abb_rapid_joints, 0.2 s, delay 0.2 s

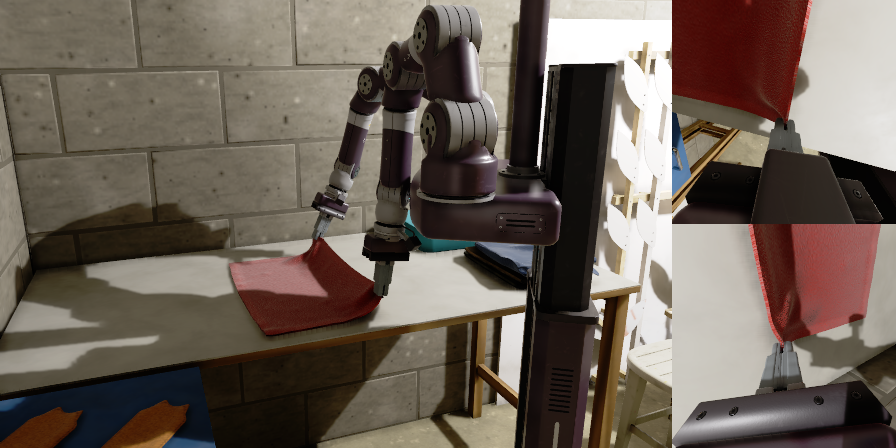R joints 38 58 28 72 62 27 -41, 474 -408 865, 36 23 -90, 74 52 43, 3. L joints -60 19 75 79 -44 11 47, 220 -38 862, 11 8 -99, -82 -56 -14, 3. Torso joints 820. Base. Camera 25 1130 1342, 24 -93 -27, -97 -24 -2
T_ROB_R: MoveAbsJ [38.4,57.8,27.9,72.2,62.3,27.2,-40.8], vmax, fine, tool0;
T_ROB_R: g_MoveTo 2.8;
T_ROB_L: MoveAbsJ [-60.0,19.3,74.7,78.7,-43.5,10.9,47.2], vmax, fine, tool0;
T_ROB_L: g_MoveTo 2.6;
Set_torso [820.2];
Set_base [0.0,0.0,0.0];

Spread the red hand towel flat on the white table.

T_ROB_R: MoveAbsJ [38.6,58.0,27.7,72.2,61.9,27.3,-40.6], vmax, fine, tool0;
T_ROB_R: g_MoveTo 0.5;
T_ROB_L: MoveAbsJ [-60.3,19.7,74.1,78.9,-43.1,10.9,47.0], vmax, fine, tool0;
T_ROB_L: g_MoveTo 0.0;
Set_base [1.2,0.8,0.0];
